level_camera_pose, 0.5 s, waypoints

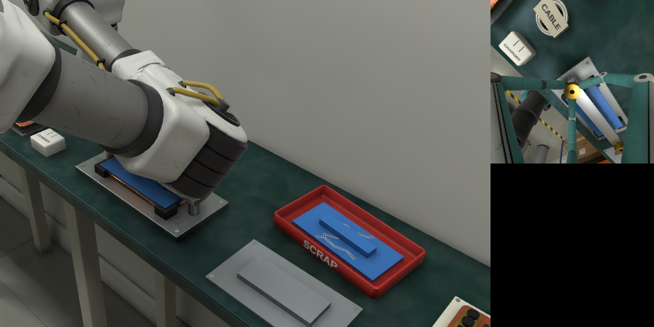R -209 586 846, -1 100 0, 96 1 -29, 26, tips 0 -19 167, 17 10 167, -17 10 168. Base. Camera 623, 3 58 81, 100 -6 0
R448646461499600500596501471026t500500500i500500500m500500500 B500500500

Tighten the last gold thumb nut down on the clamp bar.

R448646461500600500574500568036t500495500i504503500m495503499
